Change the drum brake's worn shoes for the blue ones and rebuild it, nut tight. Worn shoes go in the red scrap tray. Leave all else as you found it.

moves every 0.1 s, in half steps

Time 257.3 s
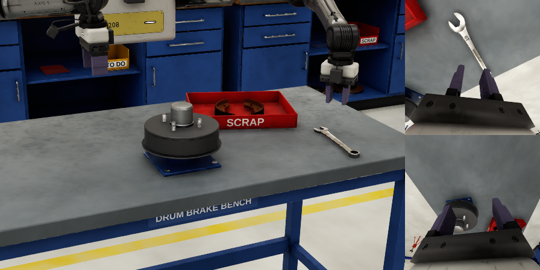C521 R434612646501600500460500592074e355575663 L599642680501600499591499458034e581572757

hold
hold
hold
hold
hold
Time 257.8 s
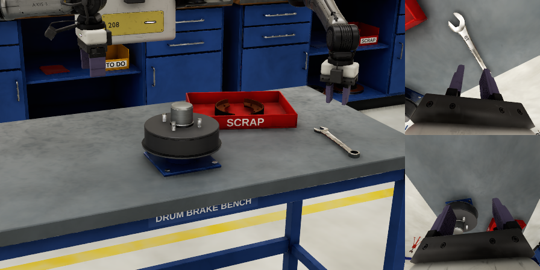C521 R434612647500600500460500592074e354575663 L599642680501600499591499458034e581572757

hold
hold
hold
hold
hold
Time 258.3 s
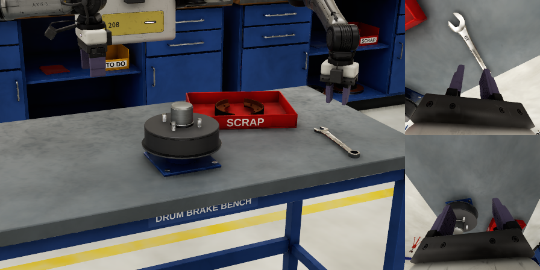C521 R434612647500600500460500592074e354575663 L599642680501600499591499458034e581572757

done
